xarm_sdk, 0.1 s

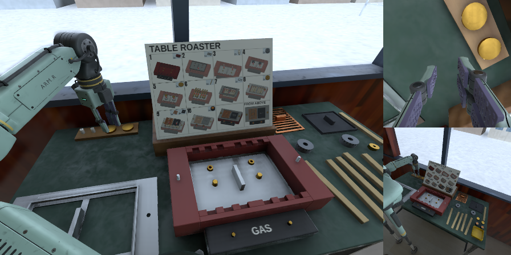R 730 188 107, -1 -1 -100, 85 -53 0, 30. Base. Camera 239 -14 477, 75 -13 -65, -17 -99 0
arm.set_servo_cartesian([729.7, 188.4, 107.3, 179.9, 0.9, 58.0])
arm.set_gripper_position(211)
base.move(0.0, 0.0, 0.0)

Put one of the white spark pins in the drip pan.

arm.set_servo_cartesian([773.3, 239.7, 102.3, 180.2, -0.1, 66.4])
base.move(0.0, -0.2, 0.0)
